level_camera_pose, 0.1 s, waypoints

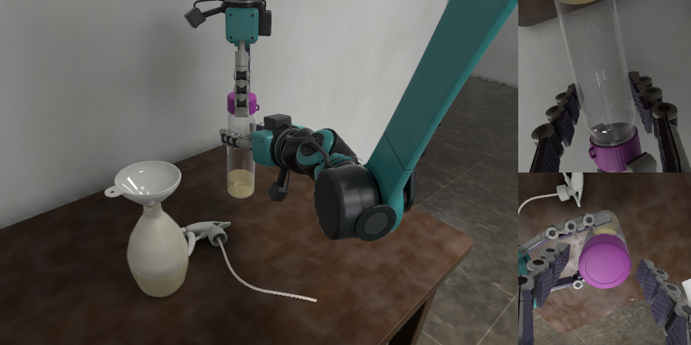R -21 270 692, 1 100 0, 1 0 100, 79. L -22 336 690, -48 26 84, -87 0 -50, 53. Camera 524, 2 52 85, 100 -3 0
R495567423501600500501500600079 L495584423452526584413500450053

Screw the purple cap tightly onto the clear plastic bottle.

R495567424500600500413500549079 L495584423451527583414500450044
